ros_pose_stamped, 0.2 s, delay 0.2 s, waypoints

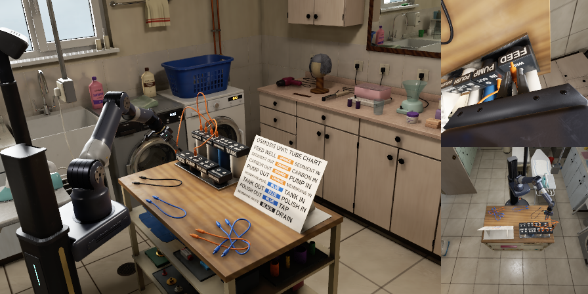R 734 101 126, 40 -34 -85, 56 83 -7, 13. Base. Camera -859 -1200 935, 78 50 -37, 51 -86 -6
pose: {position: {x: 0.7339, y: 0.1010, z: 0.1264}, orientation: {x: 0.273, y: 0.921, z: -0.111, w: 0.253}}
gripper: {position: 0.0128}
base: {forward: 0.0000, left: 0.0000, turn_left: 0.000}

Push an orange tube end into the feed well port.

pose: {position: {x: 0.7650, y: 0.0977, z: 0.1348}, orientation: {x: 0.315, y: 0.880, z: -0.123, w: 0.333}}
gripper: {position: 0.0000}
